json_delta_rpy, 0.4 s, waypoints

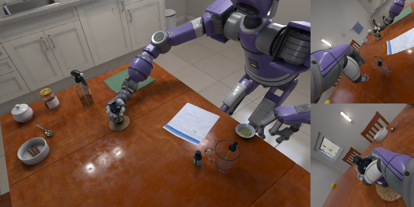R 737 -144 837, 24 97 -6, 97 -24 -2, 0, tips 18 36 120, 22 54 123, 3 46 122, -12 54 120. L 448 354 969, 35 -11 -93, -64 70 -32, 36, tips 15 -21 125, 24 -72 125, 6 -72 125, -10 -41 66. Camera 910 519 1487, -36 -65 -67, -83 55 -9

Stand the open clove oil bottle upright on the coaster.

{"right": {"position": {"x": -0.8, "y": -0.4, "z": -6.6}, "rotation": {"roll": -0.1, "pitch": 0.0, "yaw": 0.0}, "thumb": {"thumb_x": 3.0, "thumb_y": 33.9, "thumb_z": -16.0}, "index": {"index_x": -2.8, "index_y": -21.0, "index_z": -9.3}, "middle": {"middle_x": 1.5, "middle_y": -6.3, "middle_z": -3.3}, "ring": {"ring_x": 0.6, "ring_y": -0.5, "ring_z": -0.5}}, "left": {"position": {"x": -0.1, "y": 0.5, "z": 0.1}, "thumb": {"thumb_x": -0.2, "thumb_y": 0.6, "thumb_z": 0.0}, "index": {"index_x": 0.0, "index_y": -0.1, "index_z": 0.0}, "middle": {"middle_x": -0.1, "middle_y": -0.3, "middle_z": 0.0}, "ring": {"ring_x": 0.0, "ring_y": 0.0, "ring_z": 0.1}}}
